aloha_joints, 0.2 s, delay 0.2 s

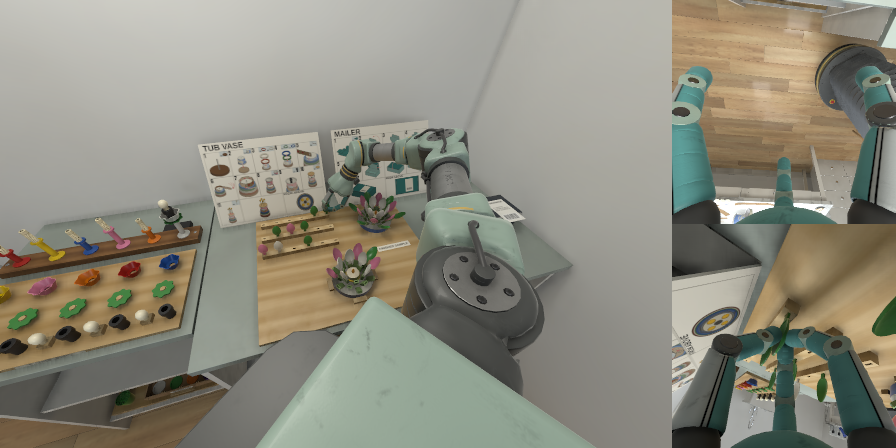R joints 87 73 -111 66 -70 63 -4, 507 -543 66, 32 33 -89, -81 58 -7, 3, tips 0 -11 146, 7 5 144, -6 5 145. L joints 115 44 -100 74 -120 127 -105, 554 333 340, 0 0 -100, 0 -100 0, 142, tips 0 82 147, 71 -41 147, -71 -41 147. Torso joints 376. Base. Head -51 45. Camera 78 -65 613, 45 -55 -70, -77 -63 0
[2.001, 0.760, -1.742, 1.294, -2.096, 2.220, -1.824, 1.00, 0.000, 0.082, 0.147, 0.071, -0.041, 0.147, -0.071, -0.041, 0.147, 1.515, 1.265, -1.943, 1.159, -1.223, 1.094, -0.067, 0.02, 0.000, -0.011, 0.146, 0.007, 0.005, 0.144, -0.006, 0.005, 0.145, 0.376, 0.000, 0.000, 0.000, -0.887, 0.777]

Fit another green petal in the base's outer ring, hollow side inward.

[2.002, 0.762, -1.742, 1.297, -2.096, 2.220, -1.823, 1.00, 0.000, 0.082, 0.147, 0.071, -0.041, 0.147, -0.071, -0.041, 0.147, 1.624, 1.355, -1.934, 1.267, -1.317, 1.182, -0.071, 0.00, 0.000, 0.002, 0.139, -0.002, -0.004, 0.138, 0.004, -0.005, 0.138, 0.376, 0.000, 0.000, 0.000, -0.886, 0.777]
